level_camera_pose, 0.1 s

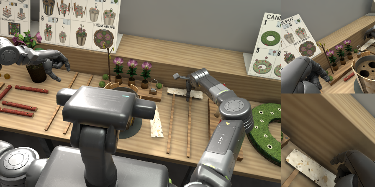R 299 872 852, 0 100 0, 12 0 99, 72, tips 15 -13 123, 15 106 123, 6 43 74, -10 40 66, -21 40 59. L -261 618 669, 39 92 -2, -45 17 -88, 26, tips 15 -18 124, 15 -75 125, 7 -44 74, -10 -40 66, -22 -39 59. Base. Camera 1796, 4 73 68, 100 -6 0
R575718463500600500512500599072t500500500i500500500m500500500r500500500l500500500 L435654417539592498455517412026t500500500i500500500m500500500r500500500l500500500 B500500500

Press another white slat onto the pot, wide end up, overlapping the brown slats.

R575719463500600500512500599072t500501500i500500501m500501499r500500499 L435654417539592498455516412026i501501500
